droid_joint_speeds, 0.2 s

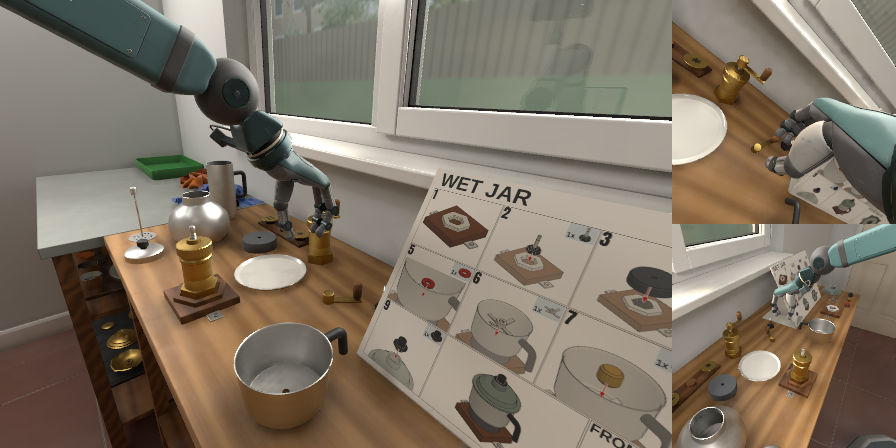R joints 7 29 89 25 0, 697 -67 943, -1 1 -100, 99 -13 -1, 34, tips 15 22 124, 24 71 126, 6 71 126. Torso joints 530. Base. Camera 398 -480 1152, 62 70 -36, 75 -66 2

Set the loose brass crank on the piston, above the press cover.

[0.03, 0.57, -0.47, -0.11, 0.00, 0.64, 0.000, 0.000, 0.000, 0.000, 0.000, 0.000, 0.000, 0.000, 0.000, 0.000, 0.000, 0.000, 0.00]
